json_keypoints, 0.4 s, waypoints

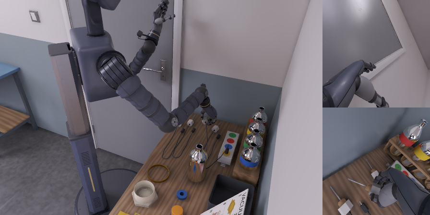R 597 -115 90, -16 29 -94, 83 -47 -29, 27, tips 15 28 124, 23 69 125, 5 71 125, -12 63 121, -27 66 109. L 450 109 694, 69 -35 64, -2 -88 -47, 96, tips 15 12 123, 21 -106 124, 4 -106 125, -13 -107 122, -28 -104 102. Base. Camera -112 -1081 987, 33 75 -57, 92 -40 0
{"right": {"points": [617.0, -150.4, 202.8, 577.9, -104.1, 96.6, 616.8, -126.3, 82.9], "thumb": [15.2, 28.2, 123.9], "index": [22.6, 69.2, 125.3], "middle": [4.7, 70.8, 125.4], "ring": [-12.2, 63.2, 121.5], "little": [-27.2, 65.5, 109.4]}, "left": {"points": [368.1, 150.5, 617.4, 449.5, 57.4, 667.1, 451.3, 160.1, 721.1], "thumb": [15.0, 12.0, 123.1], "index": [21.1, -105.6, 124.2], "middle": [4.0, -106.2, 125.3], "ring": [-12.6, -106.9, 121.5], "little": [-28.2, -104.4, 102.2]}, "base": [0.0, 0.0, 0.000]}

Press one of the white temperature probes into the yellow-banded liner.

{"right": {"points": [624.4, -129.9, 289.3, 596.5, -137.2, 171.8, 626.6, -147.0, 169.5], "thumb": [19.2, 64.8, 106.8], "index": [20.3, 45.1, 116.9], "middle": [4.1, 56.6, 120.9], "little": [-27.5, 66.4, 109.4]}, "left": {"points": [367.8, 150.5, 617.1, 449.2, 57.4, 666.8, 451.0, 160.0, 720.8]}, "base": [-0.1, 0.0, 0.000]}
